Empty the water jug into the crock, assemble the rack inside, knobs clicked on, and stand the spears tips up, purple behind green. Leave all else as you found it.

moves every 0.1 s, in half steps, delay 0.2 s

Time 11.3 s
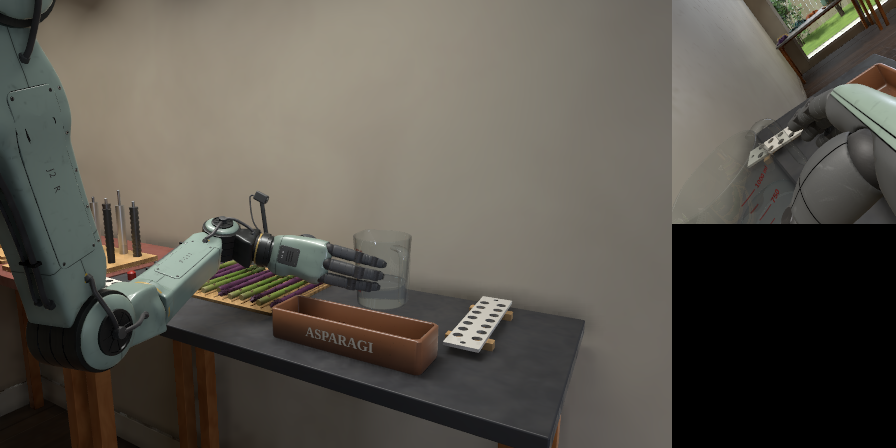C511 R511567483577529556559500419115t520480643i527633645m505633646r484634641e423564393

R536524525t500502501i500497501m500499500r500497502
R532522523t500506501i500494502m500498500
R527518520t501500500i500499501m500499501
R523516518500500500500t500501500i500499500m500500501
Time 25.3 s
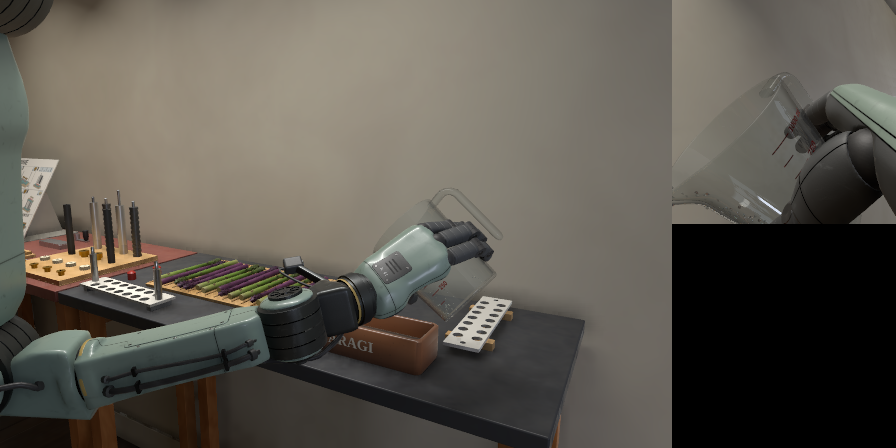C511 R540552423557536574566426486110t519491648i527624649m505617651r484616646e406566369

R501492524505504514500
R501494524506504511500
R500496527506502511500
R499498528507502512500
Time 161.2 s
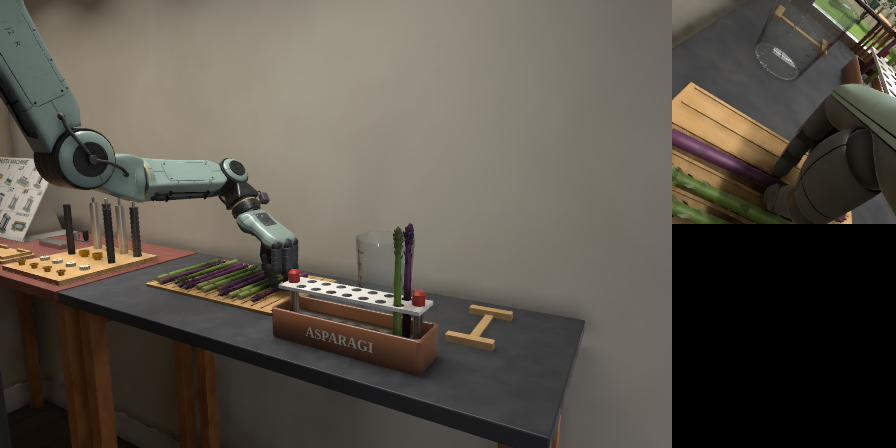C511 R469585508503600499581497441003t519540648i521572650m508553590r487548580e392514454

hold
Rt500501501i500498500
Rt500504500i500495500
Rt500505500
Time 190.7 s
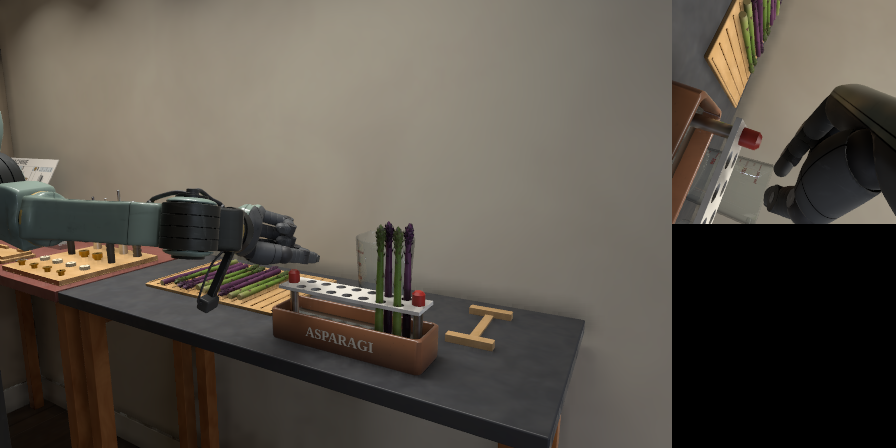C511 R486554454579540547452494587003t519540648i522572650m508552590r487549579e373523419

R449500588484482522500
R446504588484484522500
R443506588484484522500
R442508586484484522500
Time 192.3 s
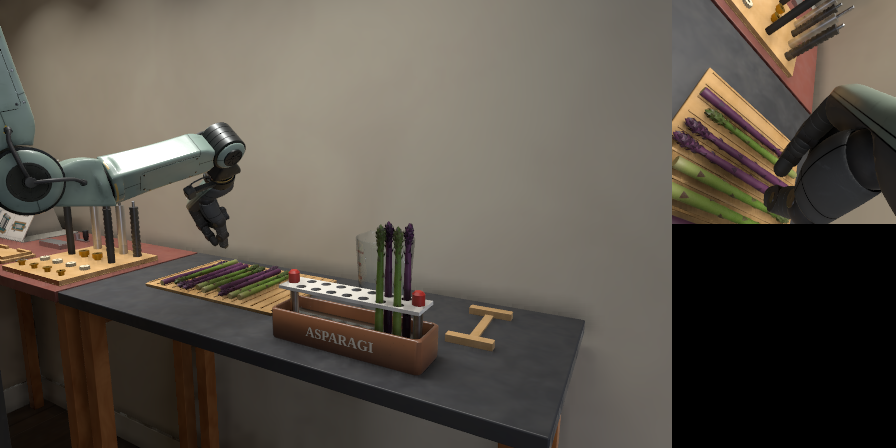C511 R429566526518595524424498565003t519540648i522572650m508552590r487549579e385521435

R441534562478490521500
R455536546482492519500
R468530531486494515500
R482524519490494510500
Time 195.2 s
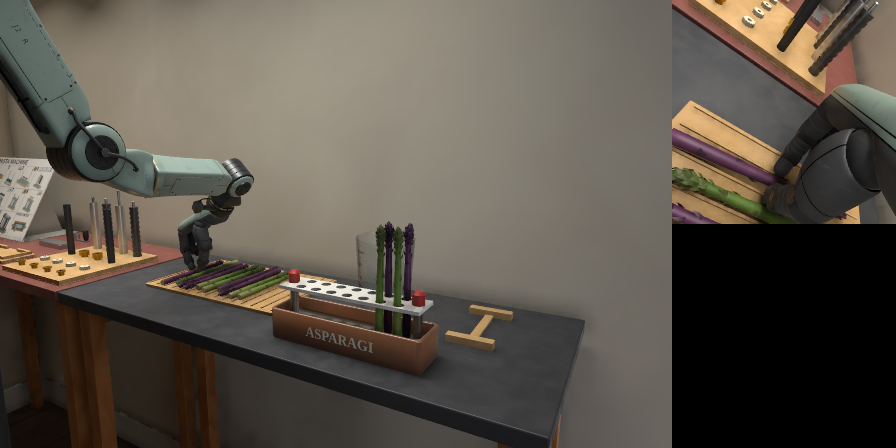C511 R413586542497600502419497559002t520541649i522572650m508552590r487549579e395512458

Rt499507499i500496500
Rt500507499i500498499
Rt500505498i501494498m500500499
Rt501507497i502491497m500500496r500500497
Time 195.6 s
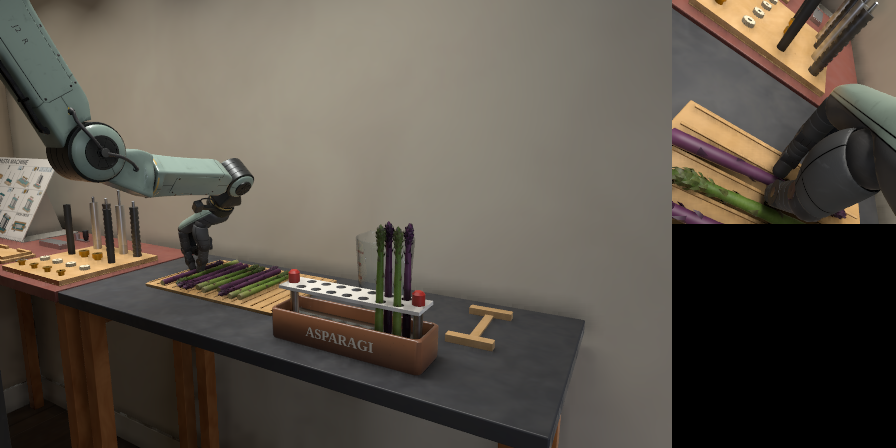C511 R413585541497600502419497559000t519544649i521570651m508552590r487549579e395512458

Rr500500496
Rt500508498i501492498m500500496
R499502498m500500496r500500497
R499498498m500500496r500500497
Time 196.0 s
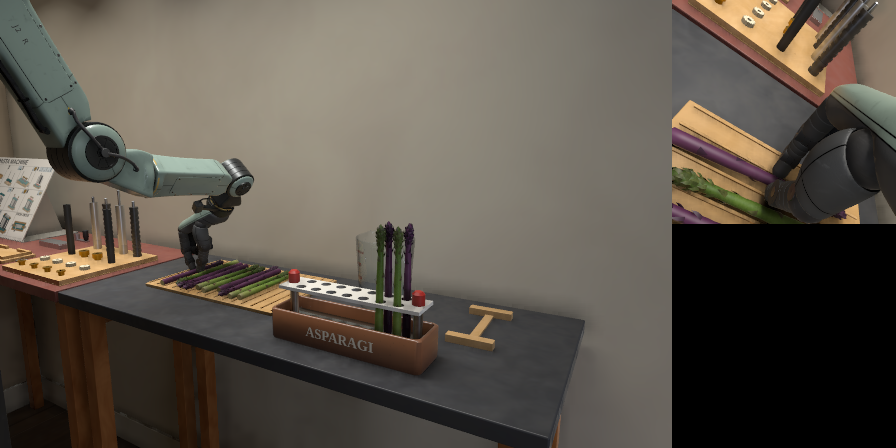C511 R413586542497600502419496559000t520543649i522569650m508552586r487549576e395512458

R496492501
R492490503m500500496r500501497
R488494507
R484500509
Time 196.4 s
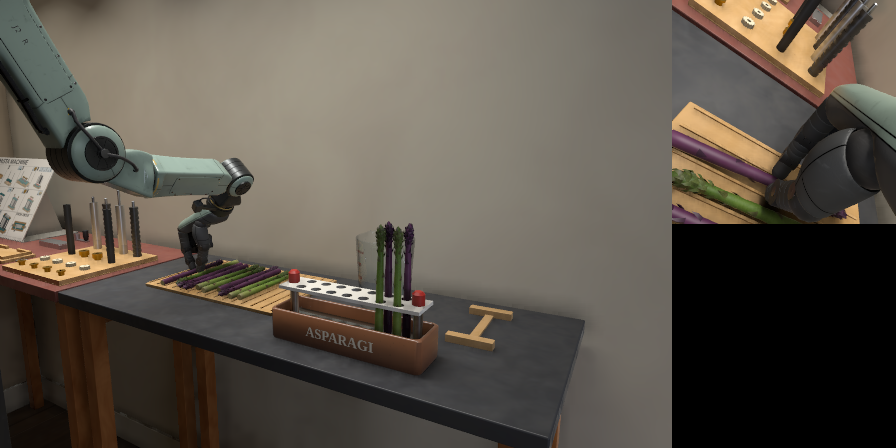C511 R413584542497600502419496559000t519544649i522568650m508553582r487549573e394512457

R490510507m500501498r500501498
R497516502t501506498i501495498m500501499
Rt500502500i500499500m500500501r500500501
Rt500499500i500501500m500499501
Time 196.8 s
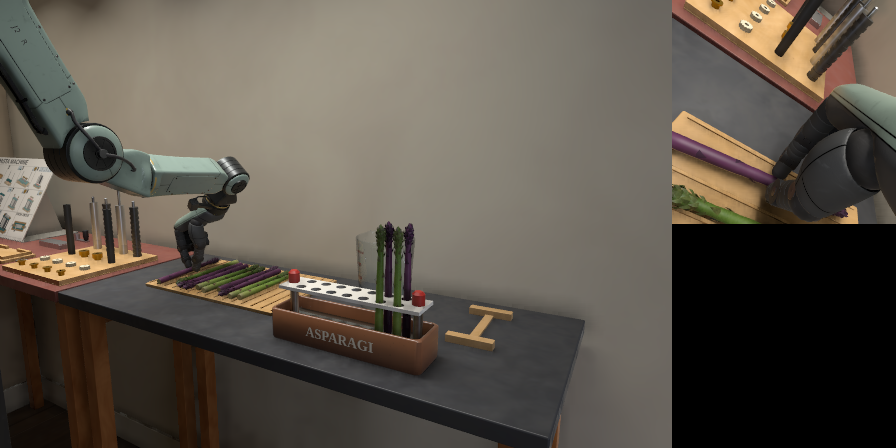C511 R410585543497600502419496559000t519544649i522568650m508553578r487550570e394512458

hold
R500508500t500499500i500501500
Rt500499500
Rt500498500i500502500
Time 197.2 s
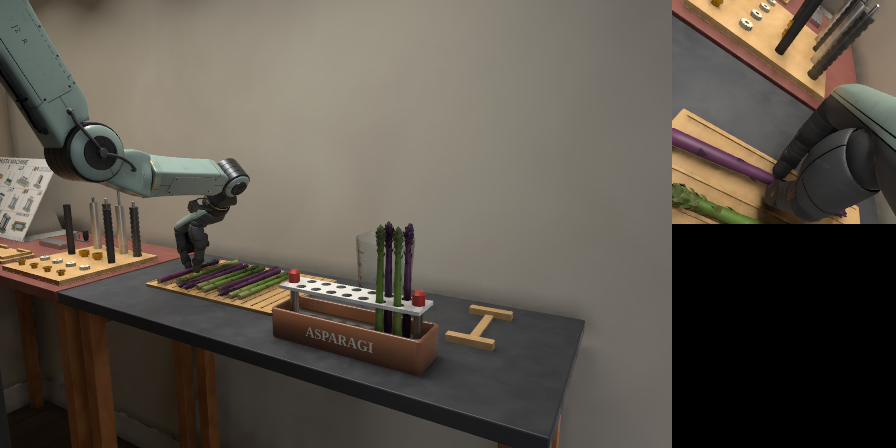C511 R410586543497600502419496559000t519543649i522570650m508553579r487550571e394512458

Rt500497500
Rt500502499i500497499m500500510r500498508
Rt501507498i501492498m500500508r500499506
R499504498t500508498i501491498m500500501r500500501
R499500498i501493498r500500496
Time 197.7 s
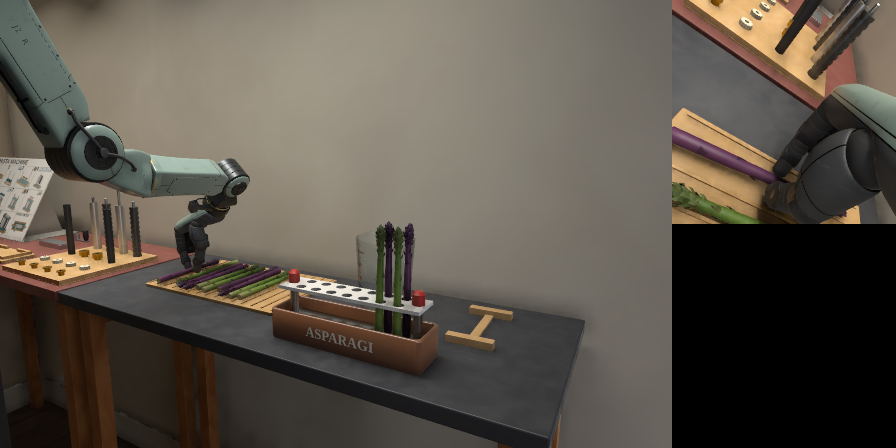C511 R410586543497600502419497559000t520543648i522570650m508552585r487548576e394512458

R499494498m500500496r500500497
R500484500t501507498m500500496r500500497
R500476500r500501497
R500474500m500500497r500501497
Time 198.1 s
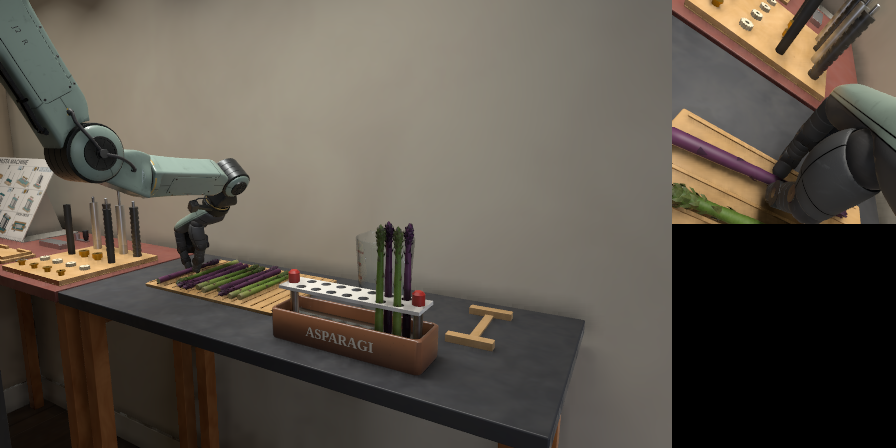C511 R410585543497600502419496559000t519544648i522569650m508552583r487549574e394512458

R500476500
R500486500m500501498r499501498
R500496500
hold
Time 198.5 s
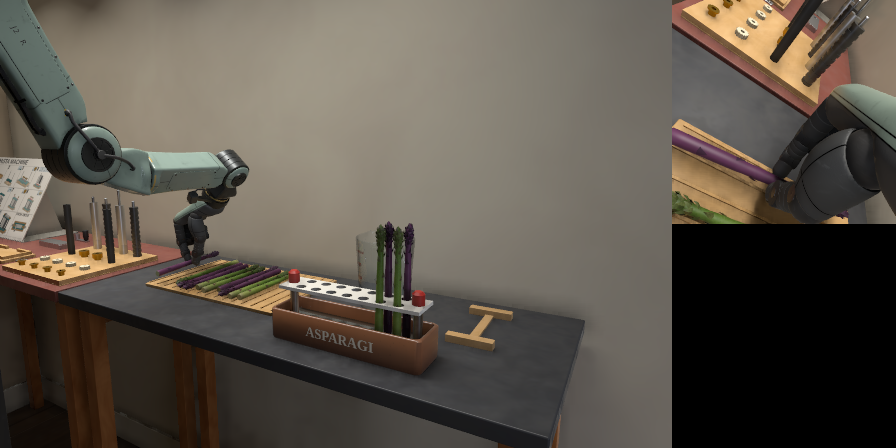C511 R410579543497600502419496559000t519544648i522569650m508553579r487550570e393513457

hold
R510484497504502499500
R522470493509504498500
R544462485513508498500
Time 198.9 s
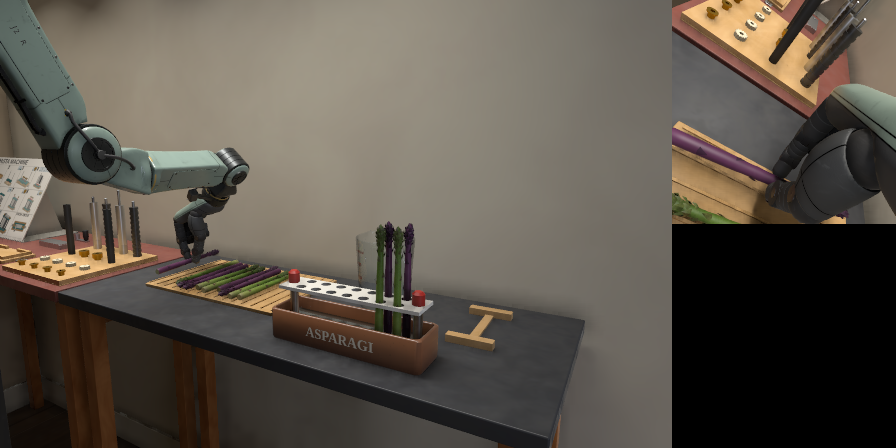C511 R411578543497600503420496559000t519544648i522569650m508554578r486551569e393513456

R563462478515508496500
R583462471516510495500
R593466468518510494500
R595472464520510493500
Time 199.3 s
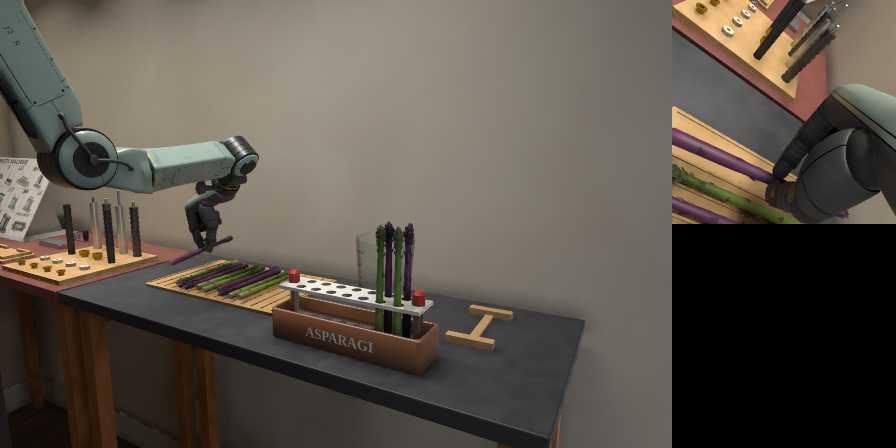C511 R425569539500599515423491564000t520546648i522567650m508554578r486551569e395515450

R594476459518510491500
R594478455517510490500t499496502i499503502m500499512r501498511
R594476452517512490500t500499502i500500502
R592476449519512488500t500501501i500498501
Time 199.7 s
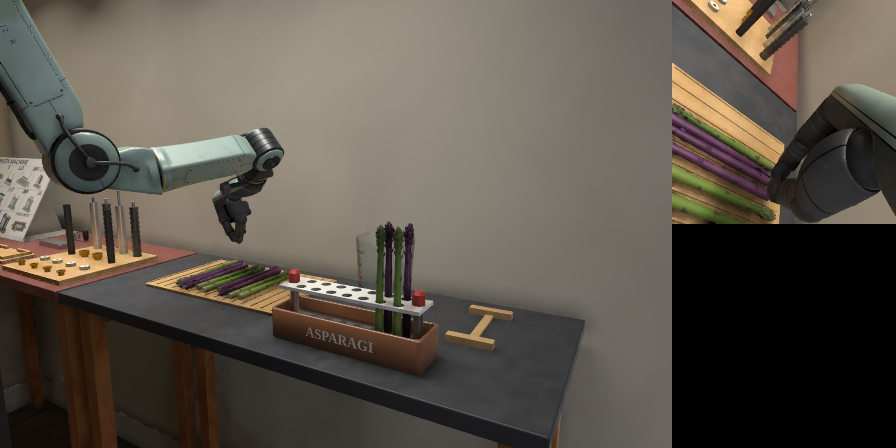C511 R446563531508595529428486567000t520548648i522566649m508553581r486549572e400515444

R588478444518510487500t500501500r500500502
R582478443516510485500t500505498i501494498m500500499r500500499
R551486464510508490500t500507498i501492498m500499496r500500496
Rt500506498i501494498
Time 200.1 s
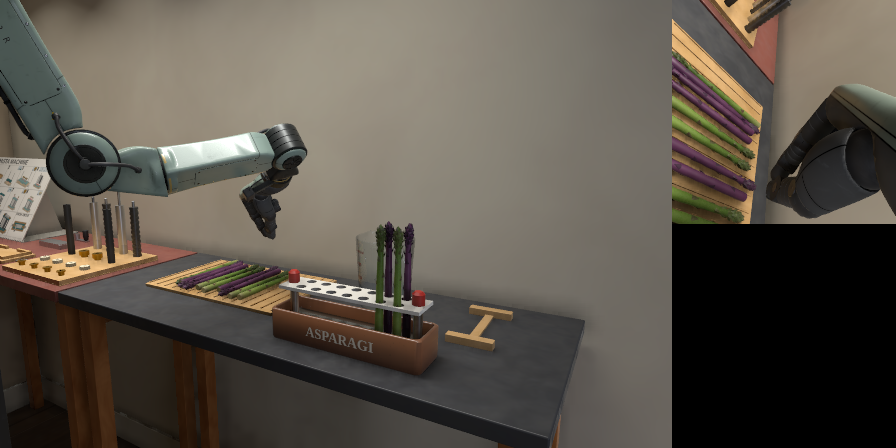C511 R466558519519589541432482571000t520548649i522564650m508552590r487548580e404515438

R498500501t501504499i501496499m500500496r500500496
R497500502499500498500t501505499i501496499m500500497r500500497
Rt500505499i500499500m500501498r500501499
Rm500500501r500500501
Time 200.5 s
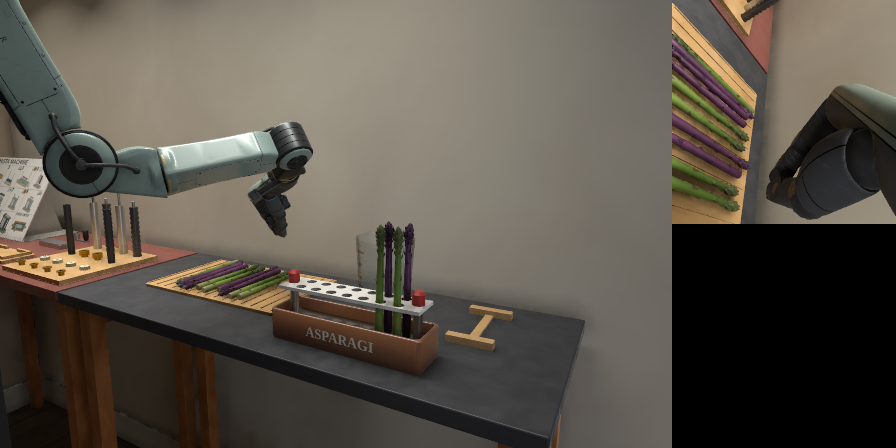C511 R468557518521588542433482572000t519547649i523561650m508552584r487549574e404515437

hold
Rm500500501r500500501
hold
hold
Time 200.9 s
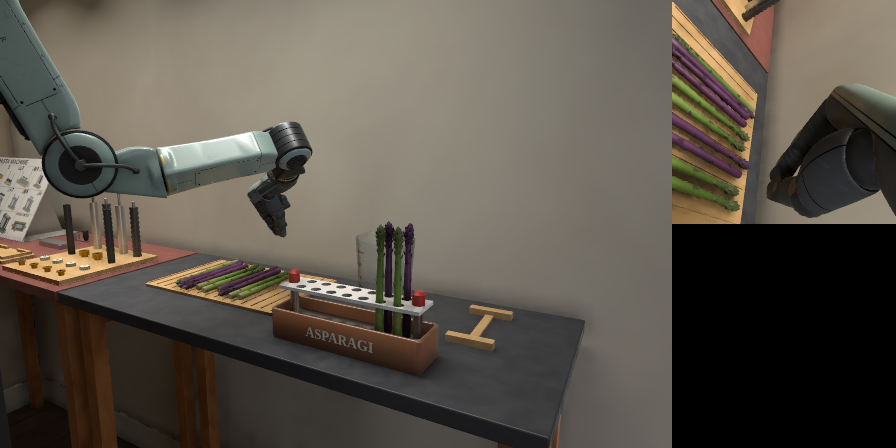C511 R468557518521588542433482572000t519548649i522563650m508552585r487549575e404515437

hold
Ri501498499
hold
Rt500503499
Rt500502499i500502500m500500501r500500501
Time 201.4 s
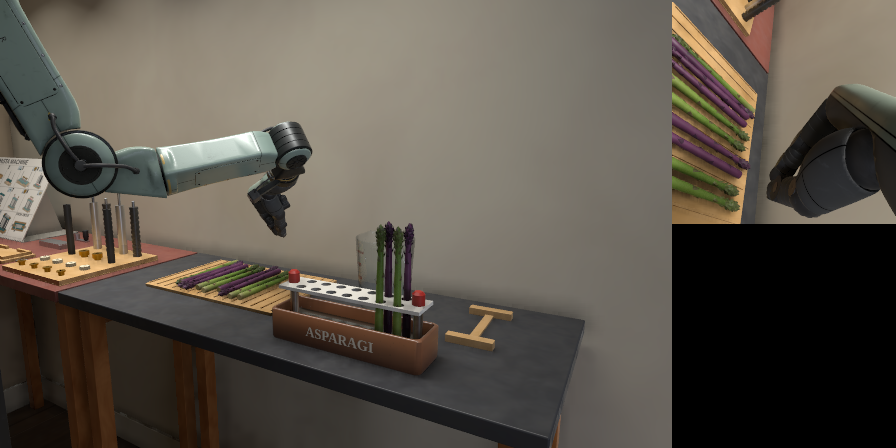C511 R468557518521588542433482572000t519547649i523561650m508552585r487549576e404515437

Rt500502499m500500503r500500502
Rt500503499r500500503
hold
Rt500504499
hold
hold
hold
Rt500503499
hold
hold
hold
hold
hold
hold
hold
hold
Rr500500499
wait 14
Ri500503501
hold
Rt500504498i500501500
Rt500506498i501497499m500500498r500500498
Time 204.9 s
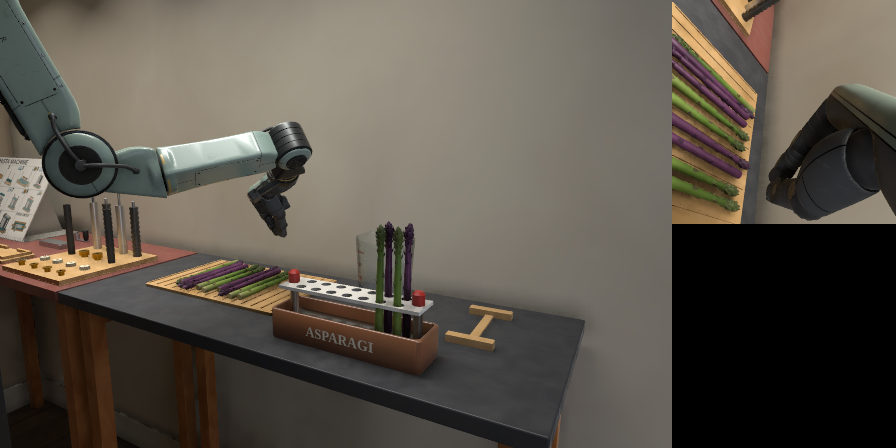C511 R468557518521588542433482572000t519546649i523563651m508552588r487549578e404515437

R492502503498500501500t500504498
R478504511495498504500t500499499i500505501m500500499r500499500
R461506522491494504500t500492500i499513502m500500503r500500503
R446510531488492504500t500490500i499514501
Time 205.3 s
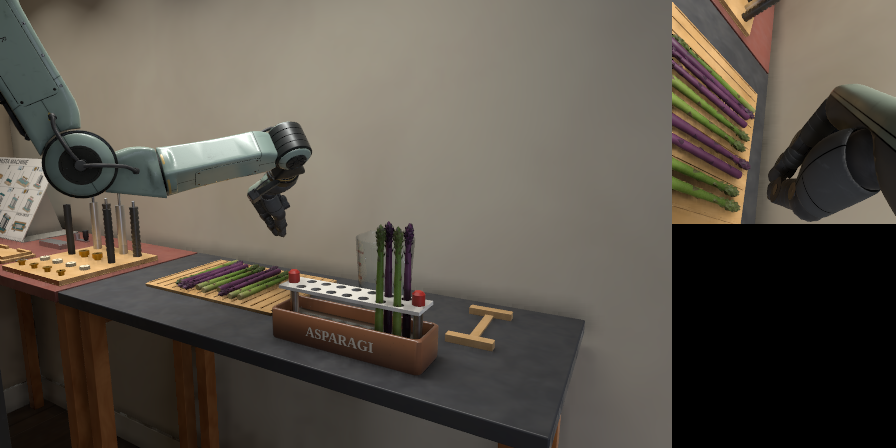C511 R467558518521589541433483572000t519547648i524561650m508552586r487549576e403516437

R430514537486492508500t500493500i497516501r500500502
R417516542483490510500t500497500i498509499
R412518546480488510500i499501499
R412520546478488511500t501501501i500497499
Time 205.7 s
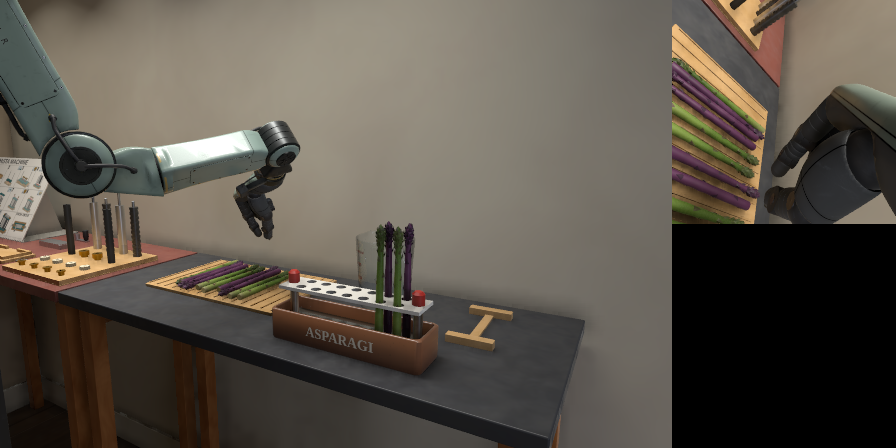C511 R454560525514593533429486569007t519538648i522576652m508552589r487549579e399516441

R412524546478488511500
R415530546480488510500
R423532540480488510500t500501500i500499500
R436536531482490509500t500501500
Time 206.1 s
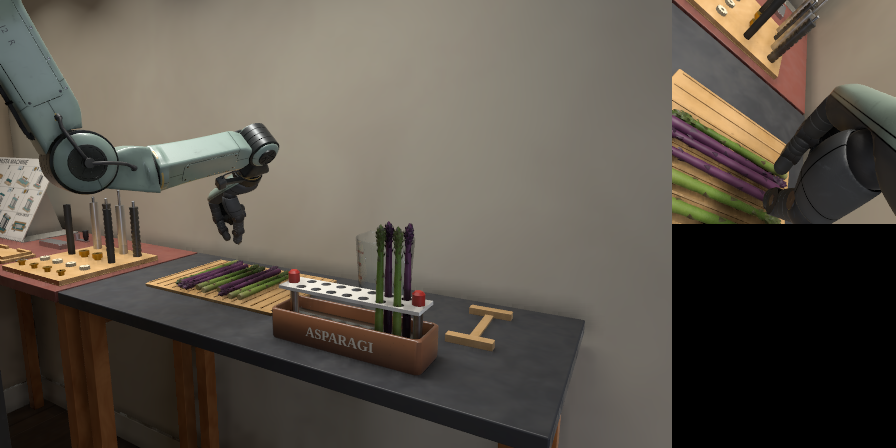C511 R433566535504598517424492564006t519538649i522574651m508552589r487548579e397515449

R455534524485492506500i500499500
R472530513489494506500t500501500i499499500
R486520508494498505500t500501500
R494510502
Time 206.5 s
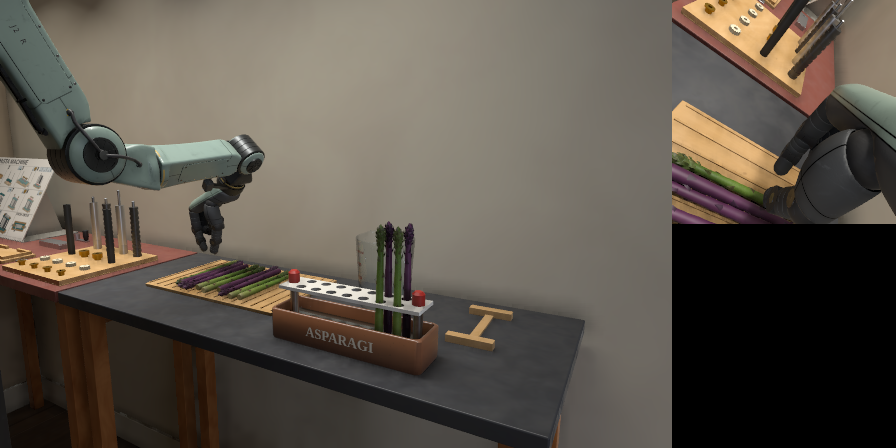C511 R421574541498600504420496559004t519539649i522573651m508552589r487548579e397512457

hold
hold
R498510501
R498524504
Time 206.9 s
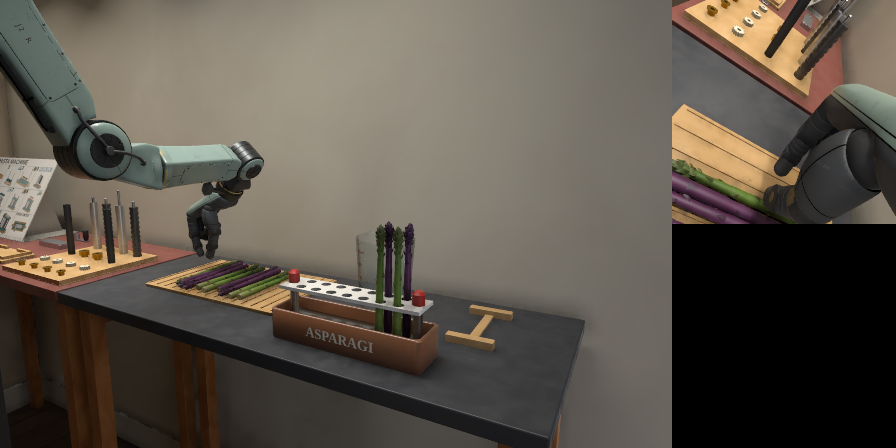C511 R419576541497600502420496559003t520540649i521573651m508552589r487548579e398511458

R498526504
R497522502
R497516500
R497512500
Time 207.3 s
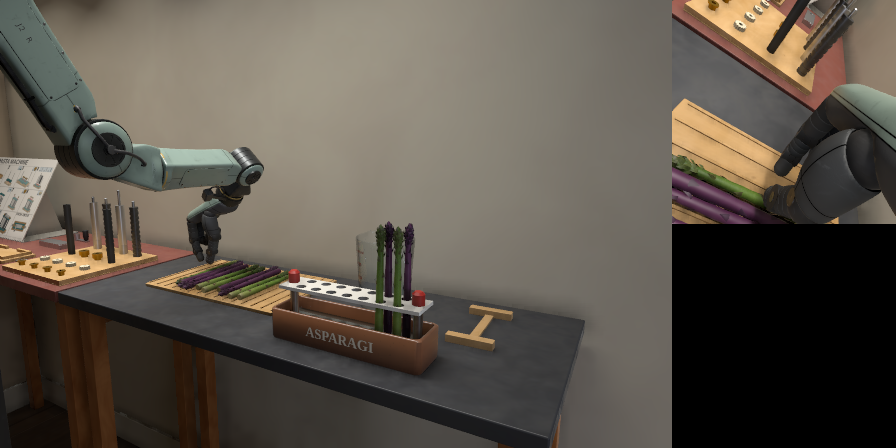C511 R419580542496600502420496559003t520540649i521573651m508552589r487548579e398511459

R500508500
R500504500
R497502502
R492502503
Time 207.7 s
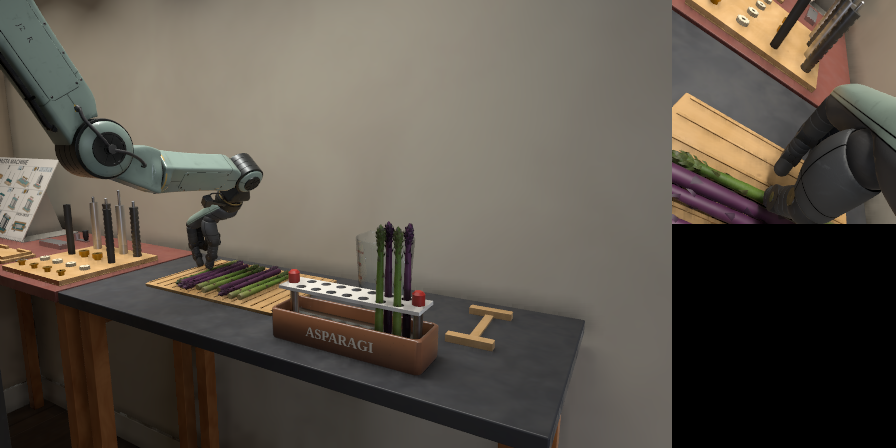C511 R419583542497600502420496559003t520540649i521573651m508552589r487548579e398510459

R491500504
R491500504
R492500506
R494500505
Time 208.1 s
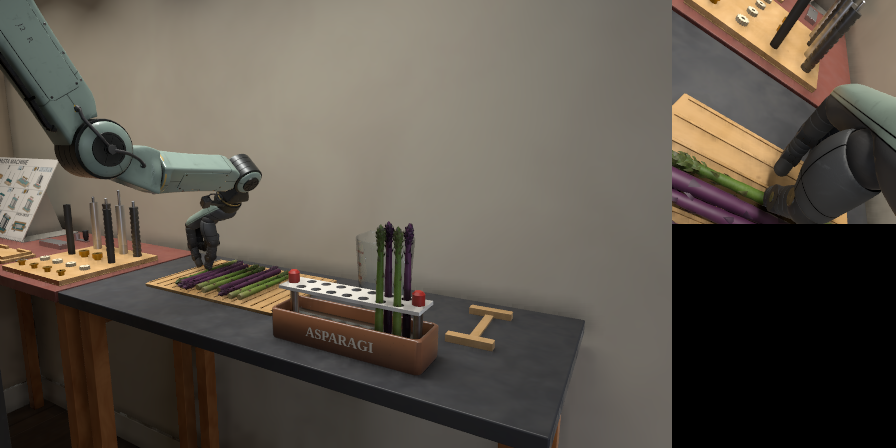C511 R417583542497600502420496559003t520540649i521573651m508552589r487548579e397511459

R500500500
R505500496
R505498496
hold
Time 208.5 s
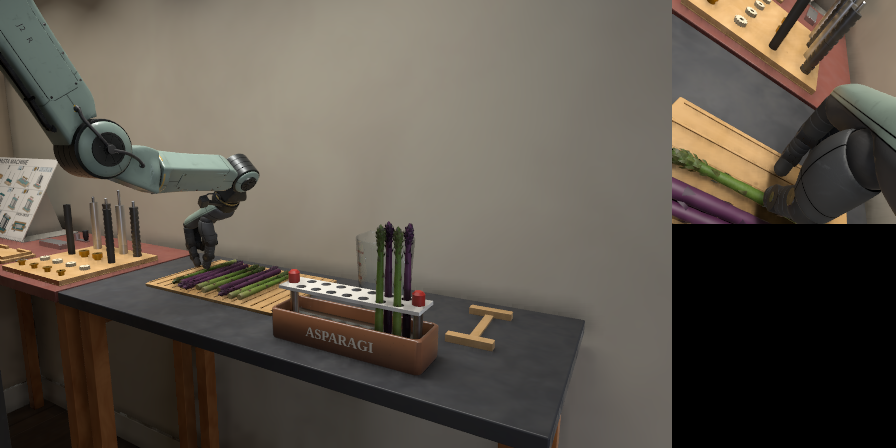C511 R417583543497600502420496559003t520540649i521573651m508552589r487548579e397511459

hold
hold
R503502498
R506502495
R506504495
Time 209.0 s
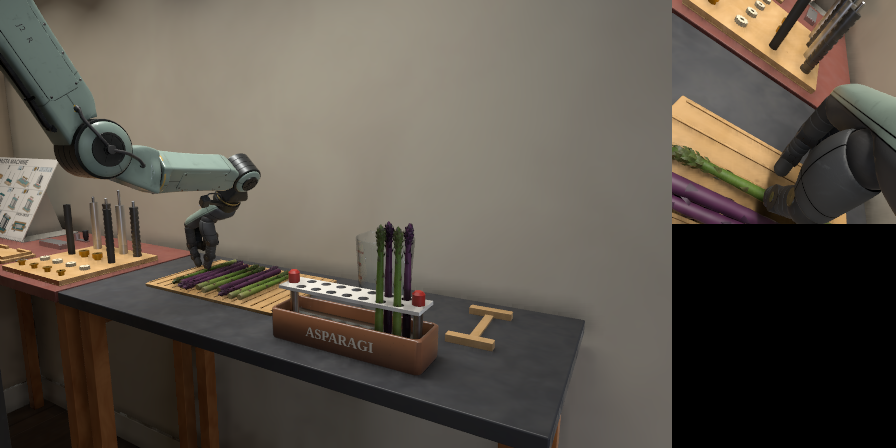C511 R417583543497600502420496559003t520540649i521573651m508552589r487548579e397511459

R503506498
R500506500
R497504502
R495502504
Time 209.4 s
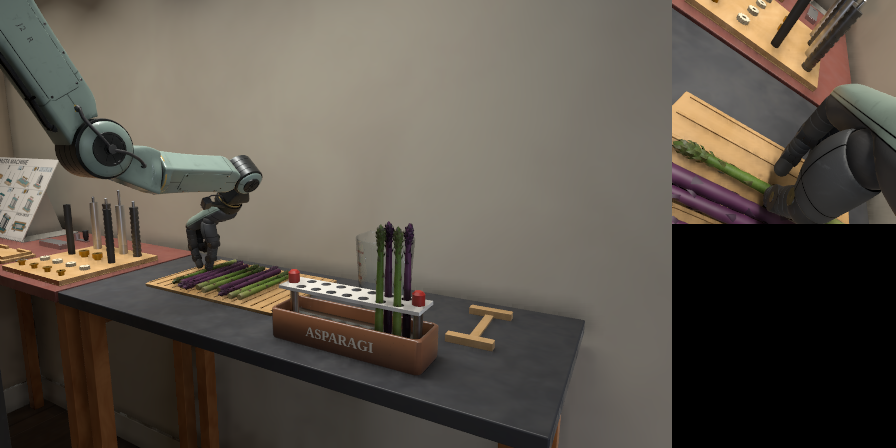C511 R418584542497600502420496559003t520540649i521573651m508552589r487548579e398510459

R495502504
R495500504
R494498502
R494498502
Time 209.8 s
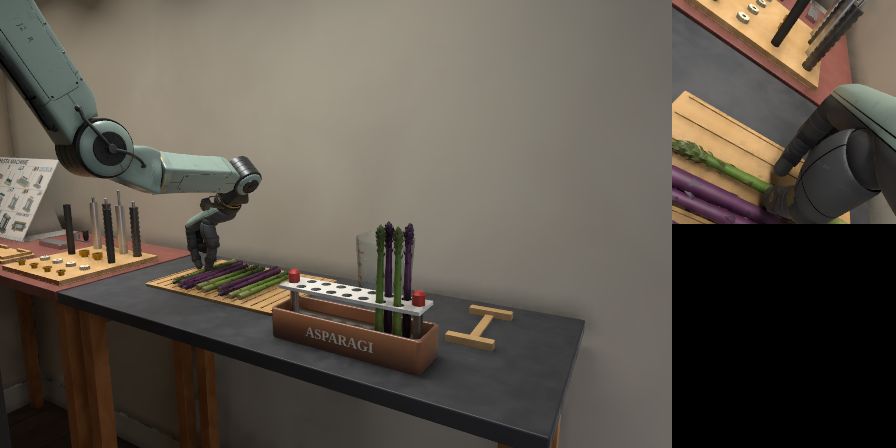C511 R417584542497600502420496559004t519539649i521573651m508552589r487548579e398510460

R495498504t500502499
R495498504t500503499
R494498505t500504499
R492498503
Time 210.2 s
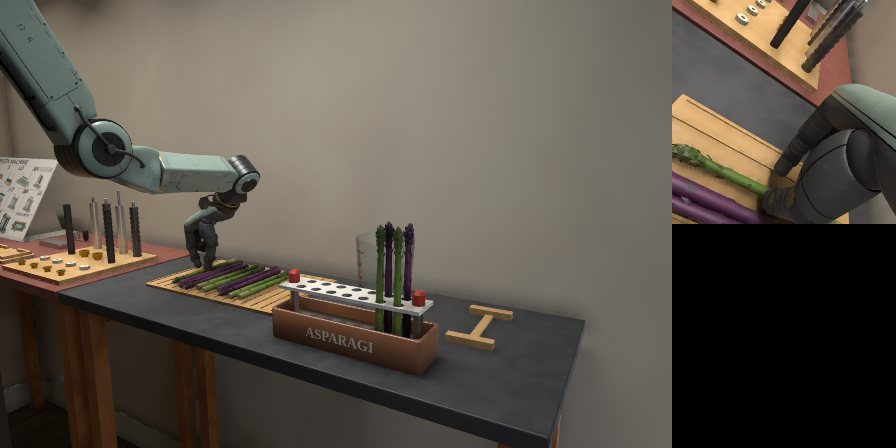C511 R416583543497600502420496559005t519538649i521573651m508552589r487548579e397511459

R494500502
R495500504
R494500505
R492500503
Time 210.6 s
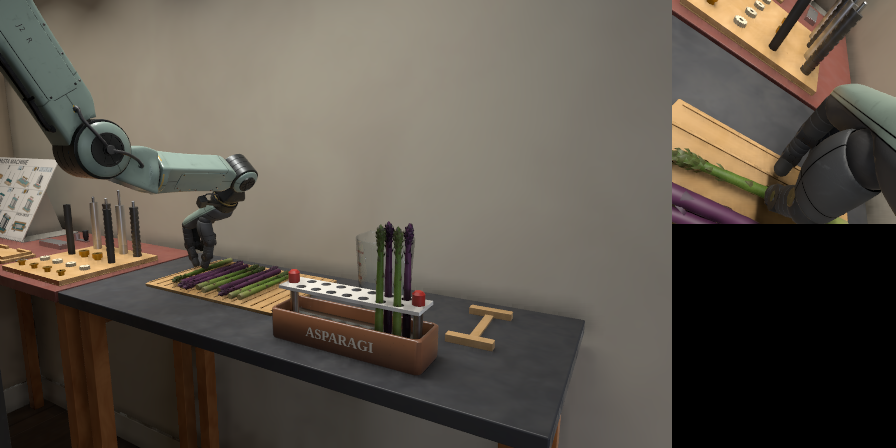C511 R415583544497600502420496559002t519541648i521573651m508552589r487548579e397511460

R494500502t500499501
R497500502
hold
Rt501499500
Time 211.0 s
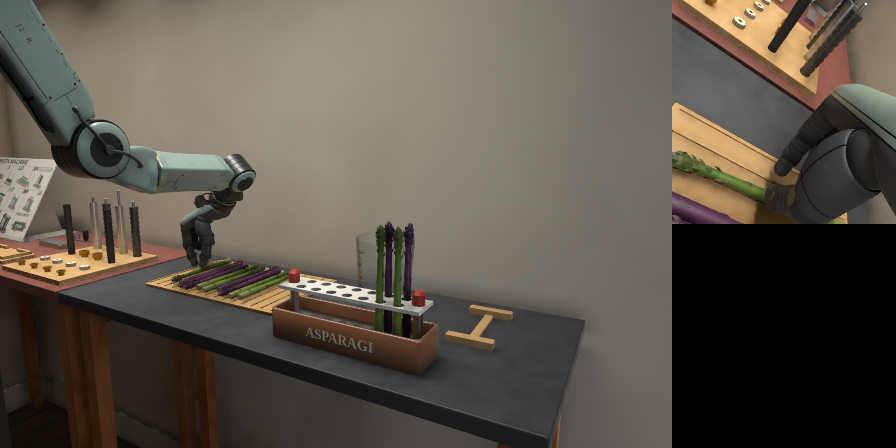C511 R414583544497600502420496559002t519541649i521573651m508552589r487548579e396511460

hold
R499502498
R496498488
R492496476
